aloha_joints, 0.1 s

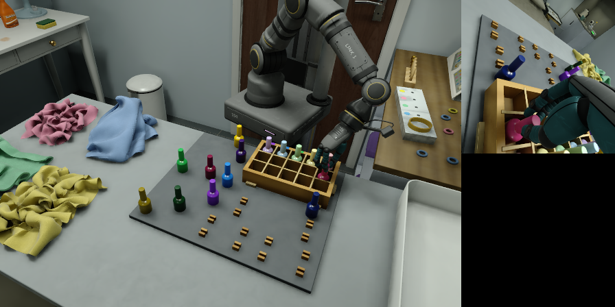R joints -65 27 9 99 -47 68 121, 295 370 874, 4 0 -100, 91 -41 3, 9, tips 12 26 104, 21 46 106, 5 50 105. Torso joints 472. Base. Camera 948 589 1439, -59 -50 -64, -65 76 1
[-1.134, 0.475, 0.159, 1.721, -0.818, 1.195, 2.119, 0.12, 0.012, 0.026, 0.104, 0.021, 0.046, 0.106, 0.005, 0.050, 0.105, 0.472, 0.000, 0.000, 0.000]

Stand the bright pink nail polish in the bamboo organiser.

[-1.132, 0.462, 0.161, 1.715, -0.811, 1.210, 2.103, 0.15, 0.012, 0.025, 0.104, 0.021, 0.049, 0.106, 0.005, 0.053, 0.105, 0.472, 0.000, 0.000, 0.000]
